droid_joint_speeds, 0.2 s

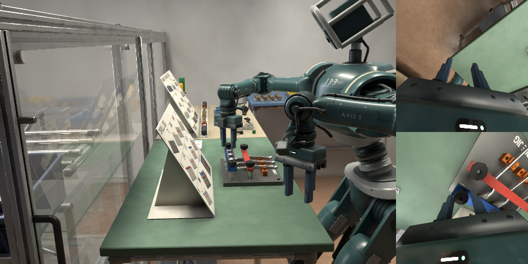R joints 86 52 -87 111 -92 90 -167, 426 -213 84, -1 1 -100, -71 70 1, 40. L joints 77 97 -70 128 96 -95 -110, 298 403 134, 0 0 -100, 63 -78 0, 46. Torso joints 380. Base. Camera 505 1224 493, 3 -97 -24, -100 -2 -4

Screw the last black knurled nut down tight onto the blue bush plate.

[0.00, 0.00, 0.00, 0.00, 0.00, 0.00, 0.02, 1.00, 0.00, 0.00, 0.00, 0.00, 0.00, 0.00, 0.00, 0.59, 0.000, 0.000, 0.000, 0.00]
